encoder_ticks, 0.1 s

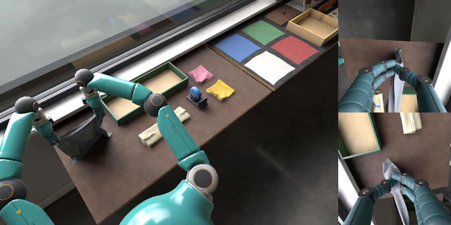R joints 130 40 -78 50 -78 102 50, 637 -103 250, 0 0 -100, -98 18 0, 0, tips 0 -4 143, 12 2 144, -12 6 146. L joints 133 43 -86 53 -72 99 39, 637 119 249, 0 -1 -100, 100 0 0, 0, tips 0 6 143, 12 -6 145, -12 -7 146. Torso joints 377. Base. Camera -88 33 1119, 48 -36 -80, -62 -78 -2
3527,2504,1161,2620,1156,3208,2620,0,0,-4,143,12,2,144,-12,6,146,3556,2539,1074,2646,1228,3169,2487,0,0,6,143,12,-6,145,-12,-7,146,377,0,0,2048

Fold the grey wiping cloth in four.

3520,2525,1166,2686,1163,3200,2665,0,0,4,139,12,-2,142,-12,-1,142,3549,2579,1077,2722,1232,3158,2521,0,0,-2,140,12,0,142,-12,1,143,377,0,0,2048
